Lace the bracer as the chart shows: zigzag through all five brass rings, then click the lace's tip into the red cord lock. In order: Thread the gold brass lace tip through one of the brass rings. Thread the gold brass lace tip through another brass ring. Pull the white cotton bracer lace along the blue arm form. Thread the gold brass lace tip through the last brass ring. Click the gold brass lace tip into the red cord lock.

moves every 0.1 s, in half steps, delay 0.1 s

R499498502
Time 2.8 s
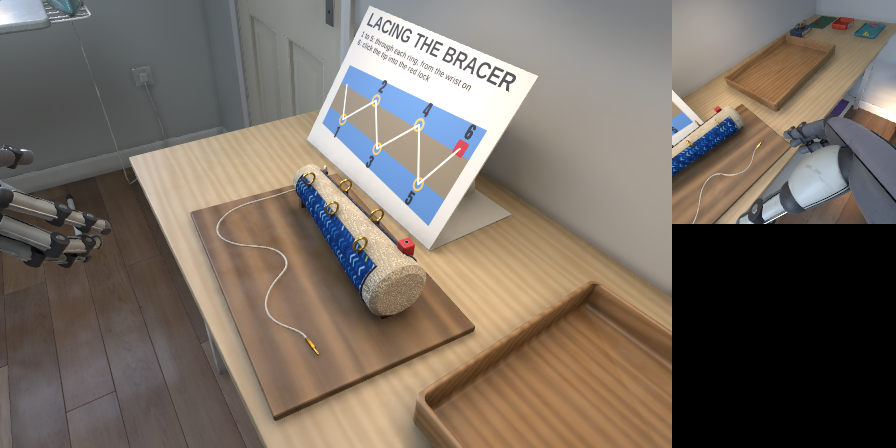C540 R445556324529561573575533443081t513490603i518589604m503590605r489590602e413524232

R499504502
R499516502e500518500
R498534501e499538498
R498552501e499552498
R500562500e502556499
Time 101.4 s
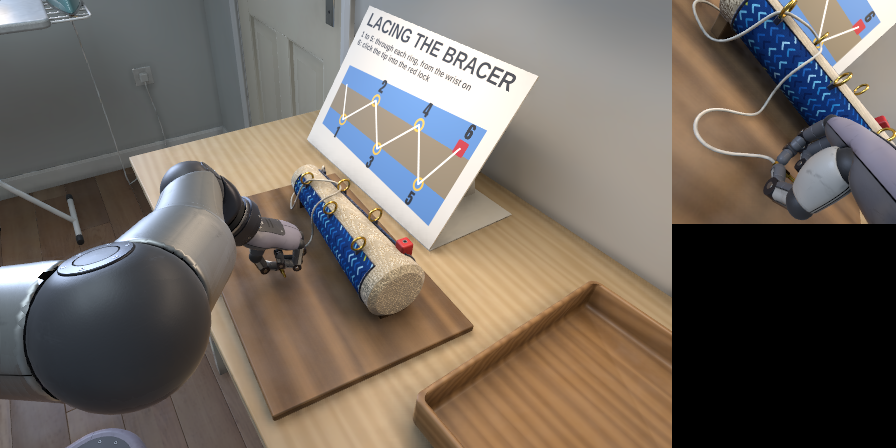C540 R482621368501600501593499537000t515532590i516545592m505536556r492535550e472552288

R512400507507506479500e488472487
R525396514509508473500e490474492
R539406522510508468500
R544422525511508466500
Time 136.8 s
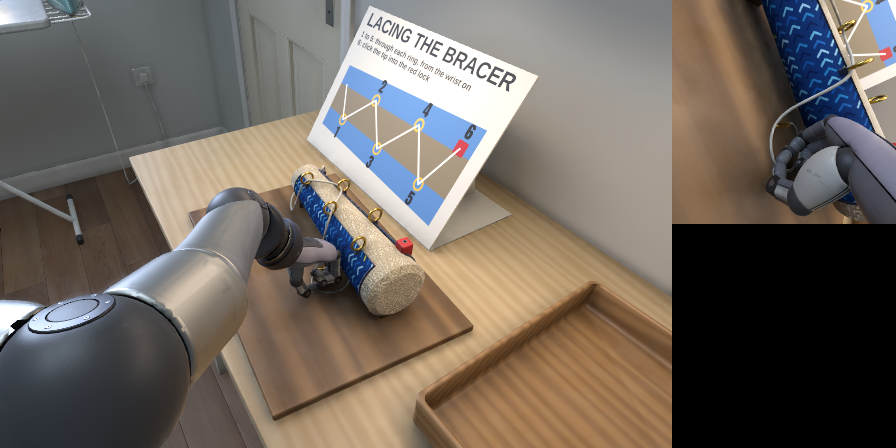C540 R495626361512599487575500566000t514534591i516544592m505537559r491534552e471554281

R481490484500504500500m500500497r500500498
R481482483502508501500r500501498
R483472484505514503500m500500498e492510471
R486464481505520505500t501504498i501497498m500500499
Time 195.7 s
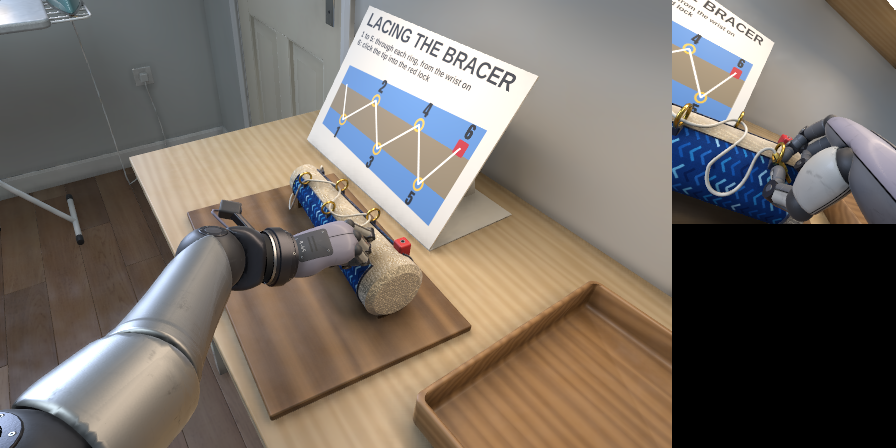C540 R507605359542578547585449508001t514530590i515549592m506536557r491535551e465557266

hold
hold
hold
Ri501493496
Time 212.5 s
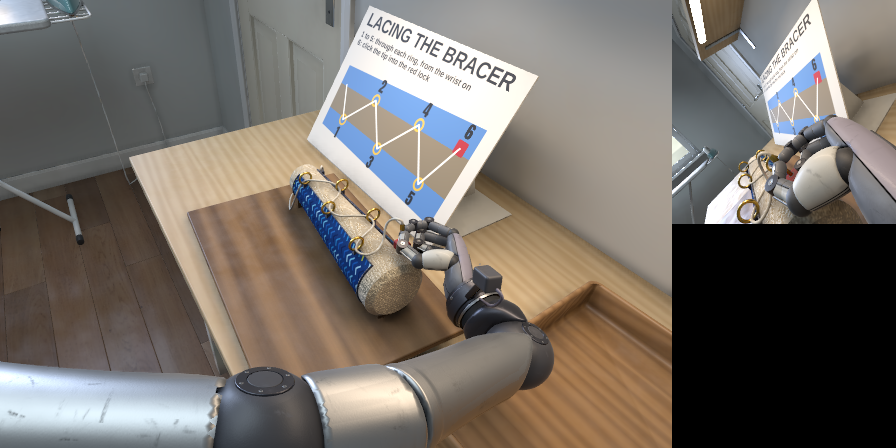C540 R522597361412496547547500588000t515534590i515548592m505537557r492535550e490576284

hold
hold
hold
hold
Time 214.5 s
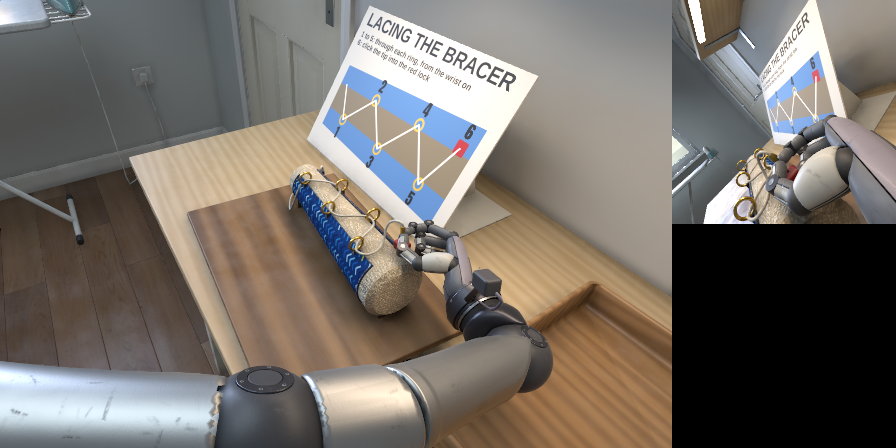C540 R522598361412496547547500588000t515535590i515548592m505538552r492536547e490577285

Rt503518486i504483488
hold
R500504500
hold
Rt502514490i503487491
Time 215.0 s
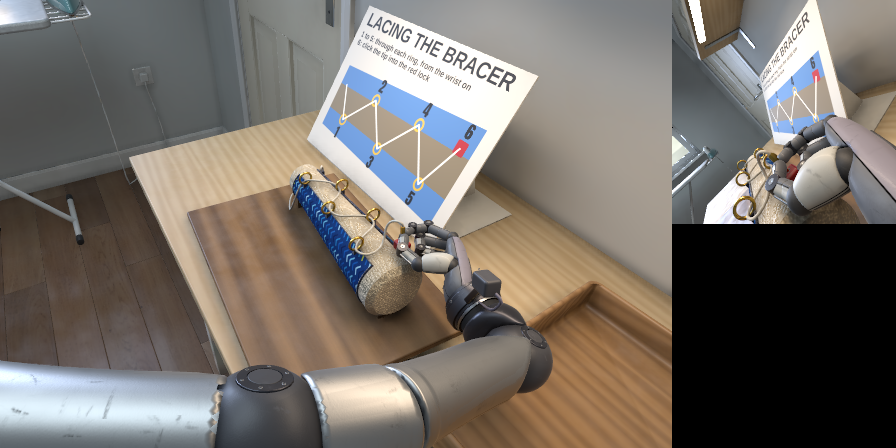C540 R522599361412496547547500588000t515535590i515548592m505538552r492536547e490577285

R501502502t501505497i501495497
R503500503498500499500t500499500i500501500
Rt500498500i500502500
R503496503499500496500t499497500i499504500
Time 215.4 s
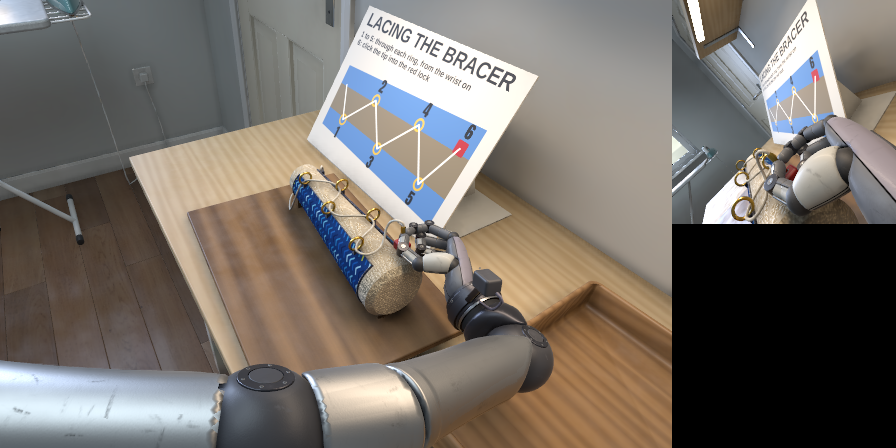C540 R522599361412497547547500588000t516534591i515548592m505538552r492536547e490577285

Rt499496500i499505500
R498496501499500498500t500496500i500503500
Rt500496500i500501500m500499502r500499502
R498498501m500500505r500498505
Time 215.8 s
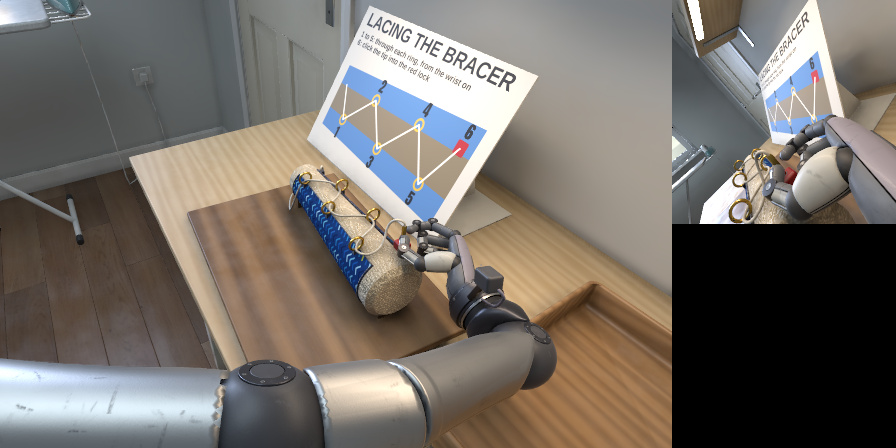C540 R523599362412498547547500588003t515530591i515553592m505538552r492536547e490577286

R498492501m500500505r500498505
R498488501m500500505r500499505
R498486501m500500504r500500504
R496488501m500499503r500500503
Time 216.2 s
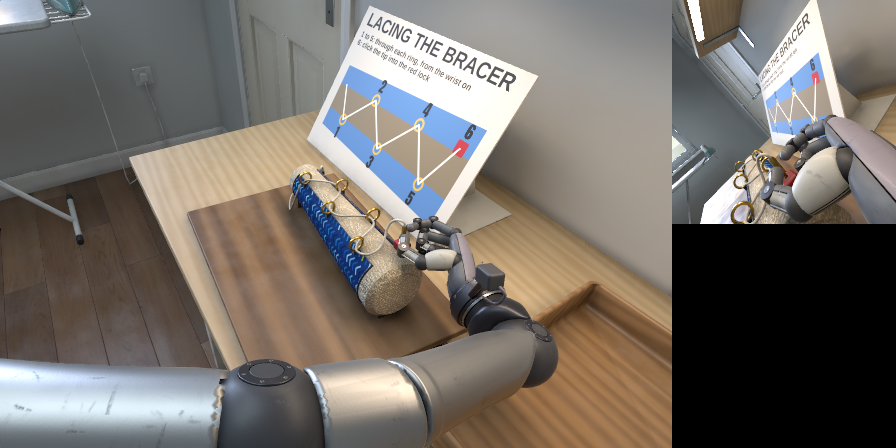C540 R523598362412498547547500588005t515528591i515552592m505537559r492534553e490576286

Rm500499503
Rm500500502
hold
Rm500500501
hold
Rt499504500i500496500
Ri500495500
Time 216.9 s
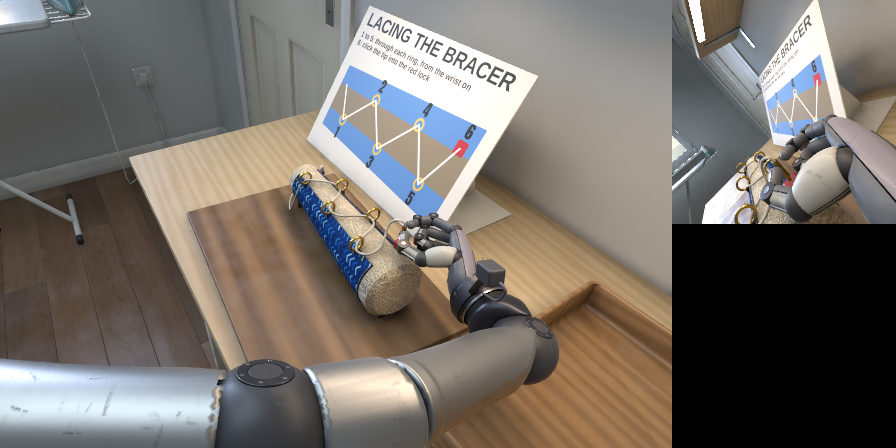C540 R523597362412498547547500588005t515527591i515552592m505536562r492534555e490575285

Rt500504500i501495500
Rt500503500i501495500
R498498499t500503500i501495500
Rt500503500i500495499
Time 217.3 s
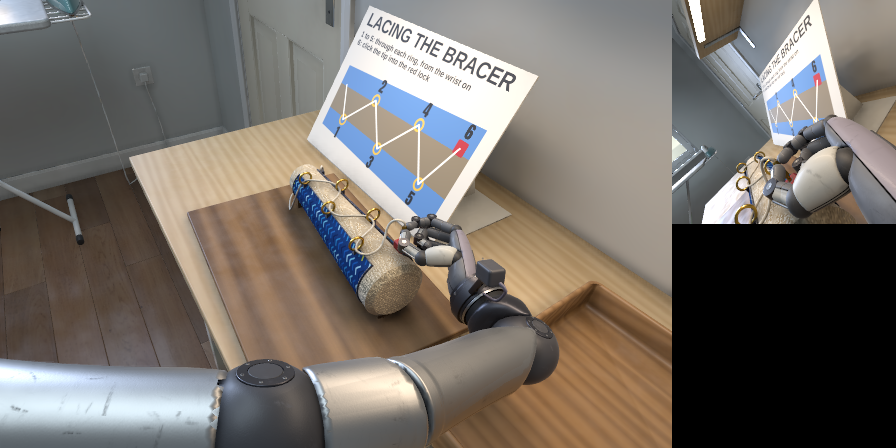C540 R523597362412498547547500588000t515532591i516547592m505536562r492534555e490575285

Rt501503497i501496497
Rt502510492i502490492m500500498r500500498
R498498501t503517487i504484487m500500497
Rt503519487i504483487r500500497
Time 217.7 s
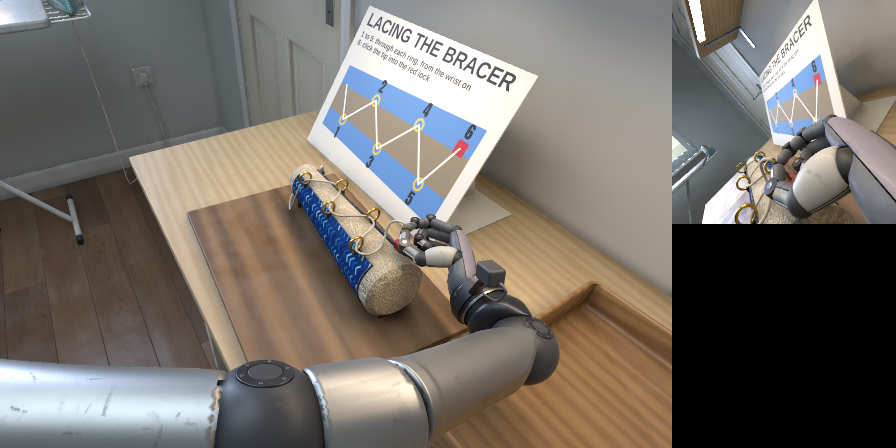C540 R523597361412498547547500588000t515532591i516545592m505536562r492534555e490575285

Rm500500497
Rt503519487r500500498
Rm500500497r500500498
Rr500500498
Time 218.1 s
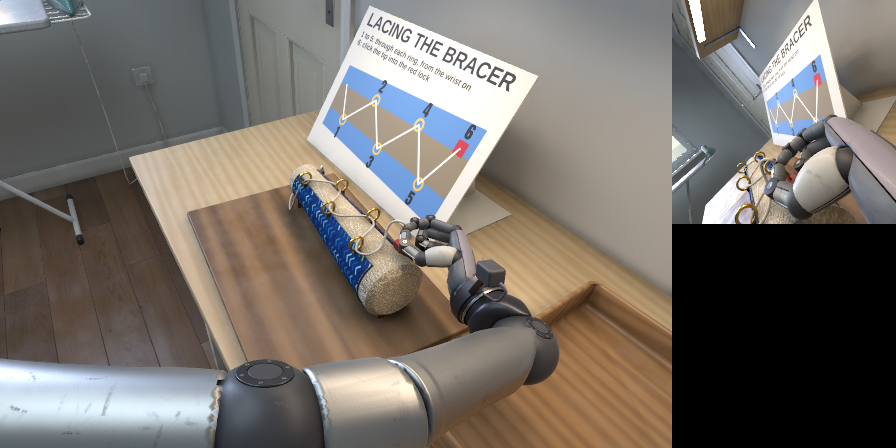C540 R522597362412498547547500588000t514532591i516545592m505537558r492534552e490575285

hold
Rm500500497r500501498
hold
hold
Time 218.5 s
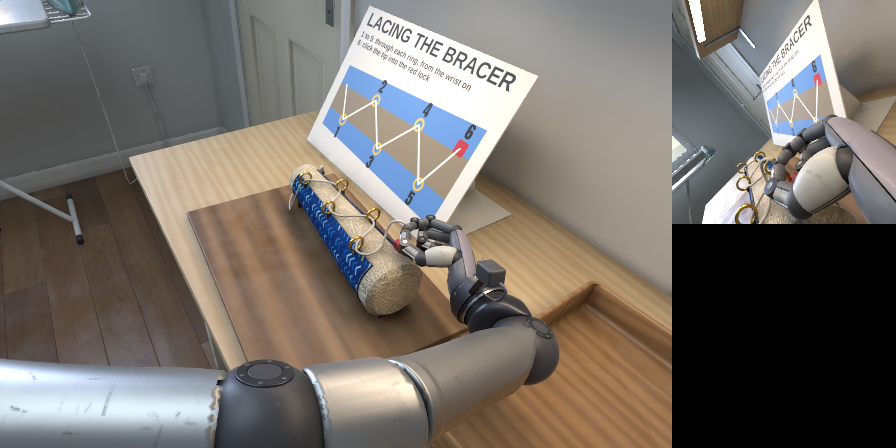C540 R522597362412498547547500588000t514532591i516545592m505537555r492535549e490575285

R499498502m500501498r500501498
hold
R499500502
R498502501
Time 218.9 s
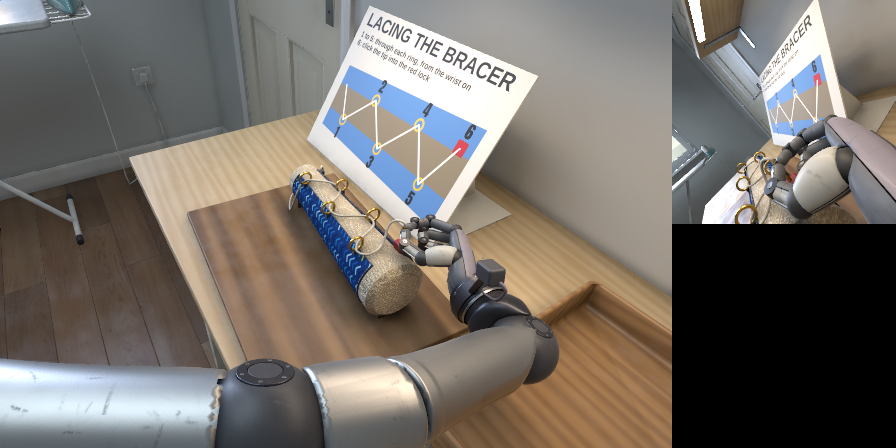C540 R523597362412498547547500588000t515532591i516545592m505537553r492536547e490576285

R498504501
R498506501
R498508501
R500510500
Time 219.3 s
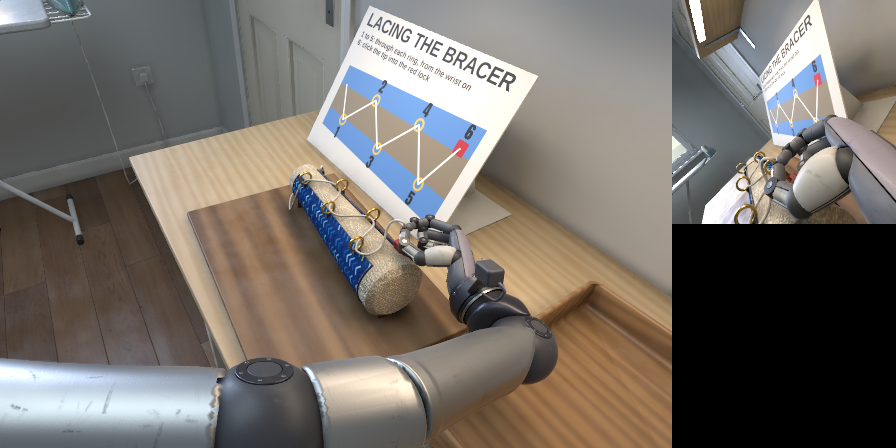C540 R522597362412498547547500588000t515532591i516544592m505538553r492536547e490576286

R500510500
R500512500
R500512500
R500514500
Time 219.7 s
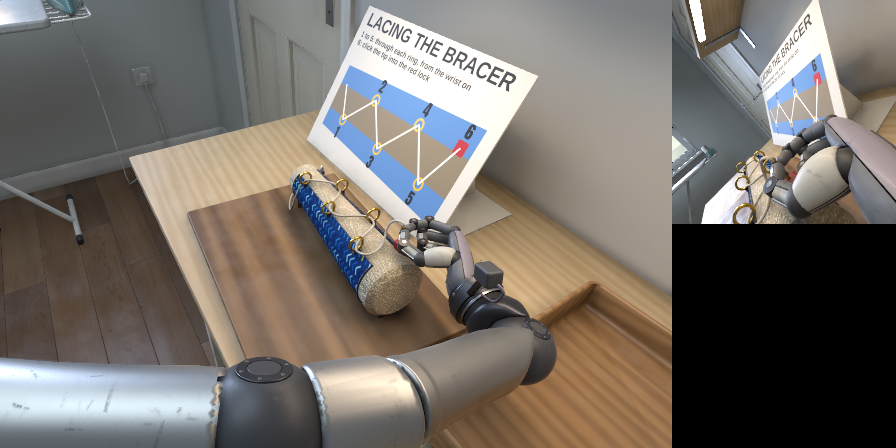C540 R522597362412498547547499588000t516532591i516544592m505538553r492536547e490576286

hold
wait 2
R499510498
R501510498
hold
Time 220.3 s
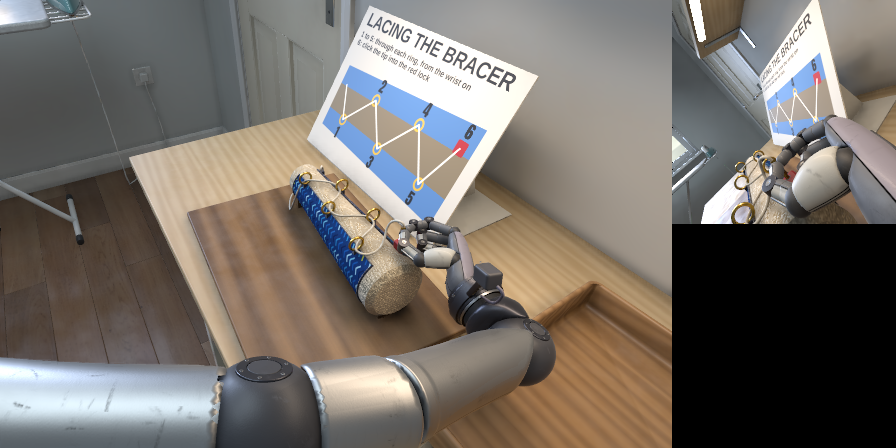C540 R522598362412498547547499588000t517532591i516544592m505538553r492536547e490577287

R501512498
hold
hold
R499508498
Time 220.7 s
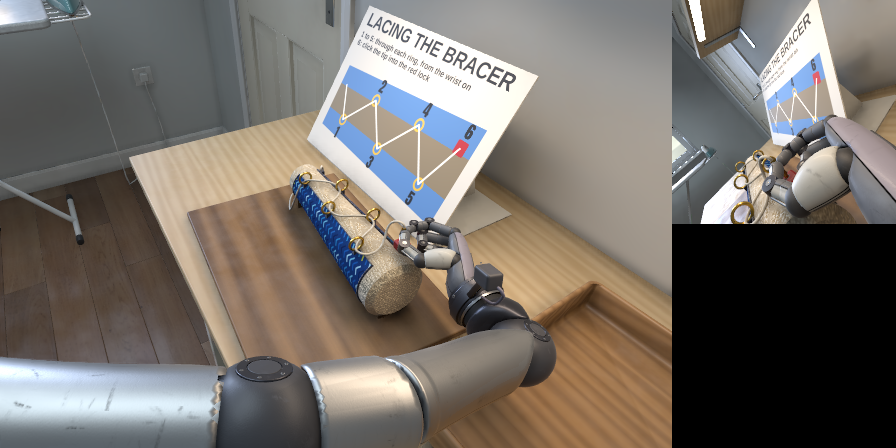C540 R522598362412498547547499588000t517532591i516544592m505538553r492536547e490577287

Rt500519485i504483487
hold
hold
R499498498t499516489i503486491r500501500
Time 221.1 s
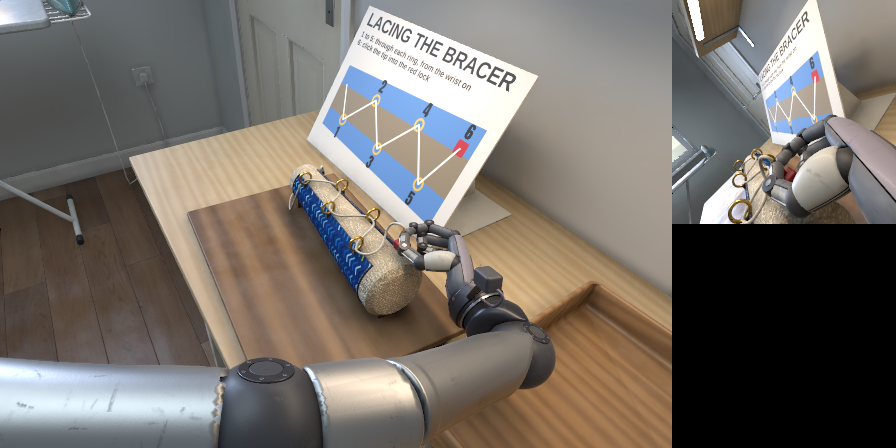C540 R522599362412498547547500588000t517532591i516544592m505538553r492536547e490577286

R498494501t498513491i502489493
Rt498511492i502491494
R498494501t498509493i502492495
R498494501t498508494i501493496
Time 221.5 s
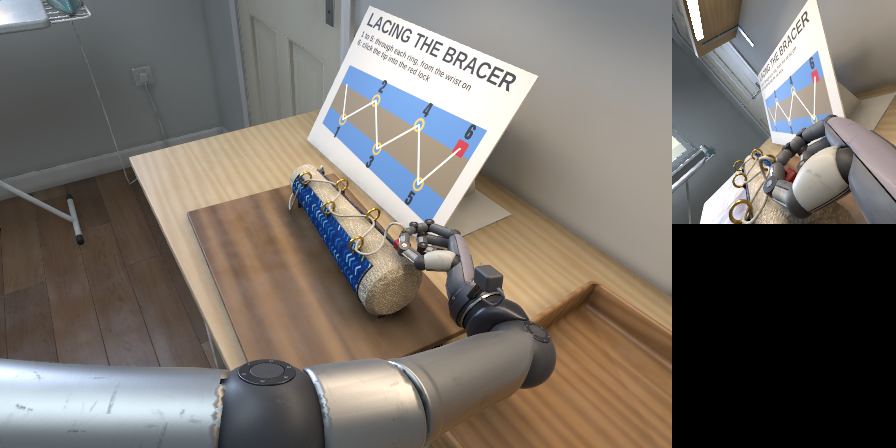C540 R522599362412498547547500588000t516532591i516544592m505538553r492537547e490577286

R498492501t498507495i501494497
R498492501i501495497
R498492501t500507496
Ri501496498
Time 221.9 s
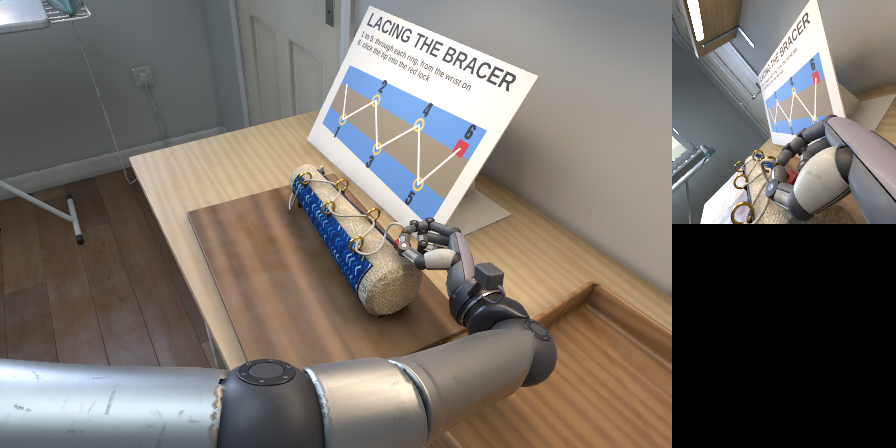C540 R522598362412498547547500588000t513531591i516544592m505538553r492537547e490576286

Rt501506496
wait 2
Rt501503498i500498499
Rt500501500i499500500
Rt500499500i500502500
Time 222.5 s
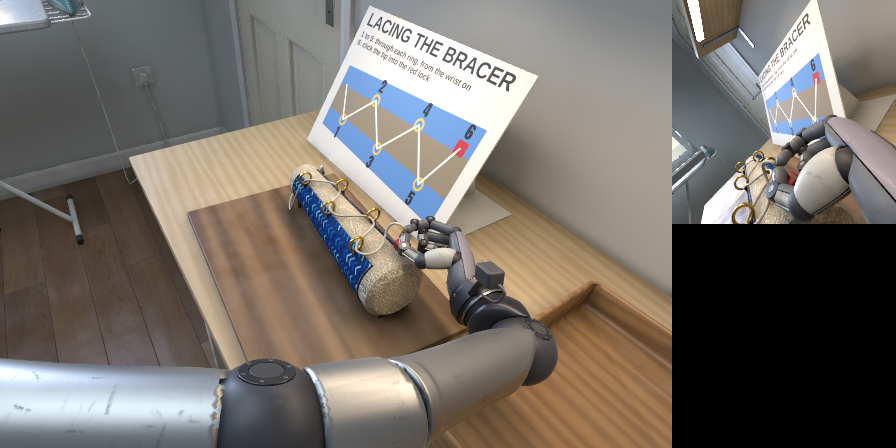C540 R523597362412498547547500588000t512531591i516544592m505538553r492537547e490576286

Rt500497500i500503500
Rt500496500i500504500
Rt501492500i499509500m500499502r500499502
Rt501491501i499511500m500499506r500499504
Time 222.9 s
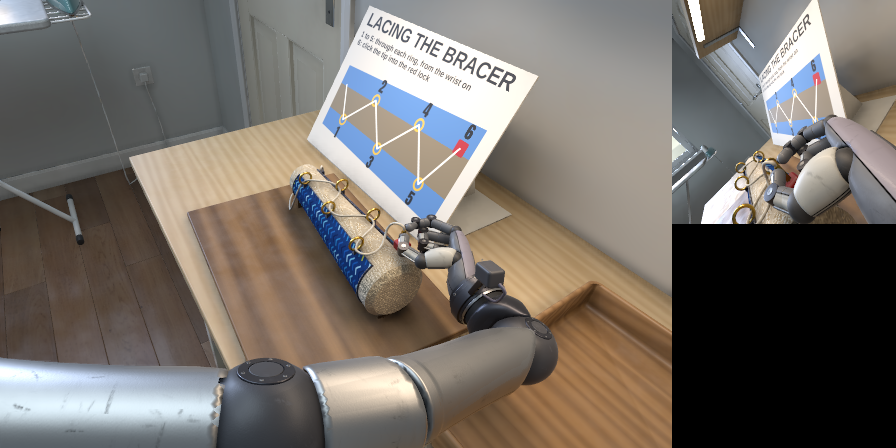C540 R523597362412498547547500588003t512527591i516548592m505538553r492537547e490576286

Rt501494501m500499507r500499504
Rt501498500i499505500r500499505
Rm500500504r500499504
Rt501500499r500499504
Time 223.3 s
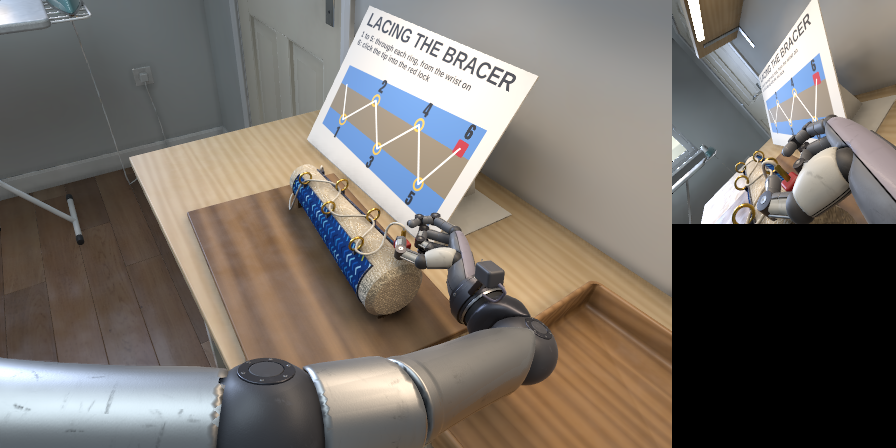C540 R523597362412498547547500588014t513521591i514558592m505536560r492535552e490576286

Rr500499502
Rm500500501
hold
R503494495
R514486490
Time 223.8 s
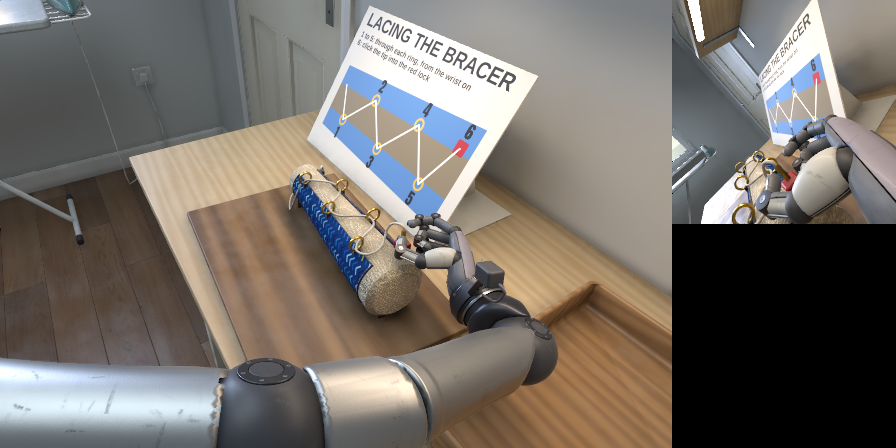C540 R523597362412498547547500588014t514521591i514559592m505536562r492534555e490576286

R517468487
R514440490
R495420481
R468414459e493450408
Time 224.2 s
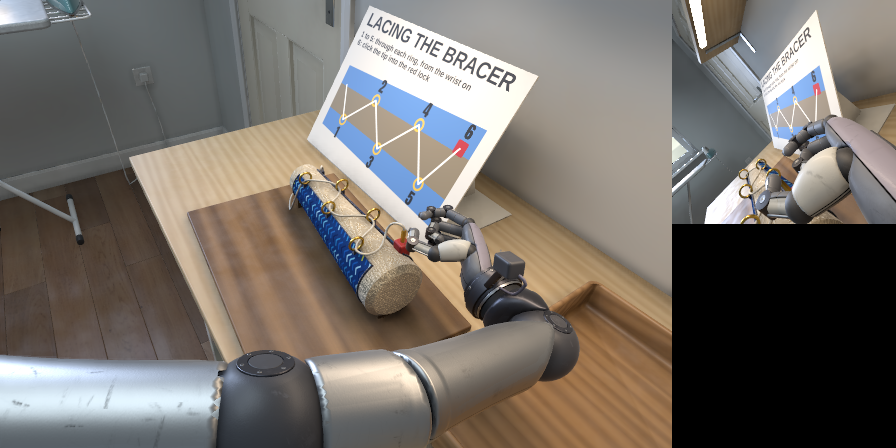C540 R526591360412498547547500588014t514521591i514559592m505536562r492534555e490575286

R443420437
R429426422
R424434421
R425440423
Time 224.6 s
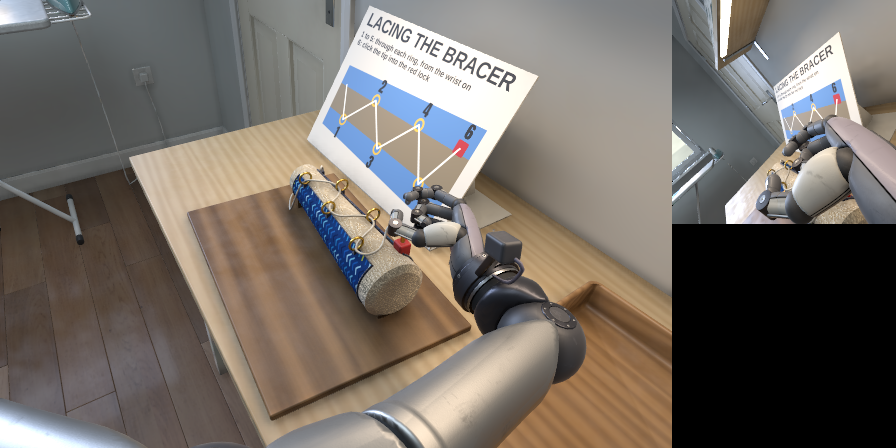C540 R516577349412498548548500588014t514521591i514559592m505536562r492534555e487566267

R436448435
R450460447
R468474467500498500500
R481486484
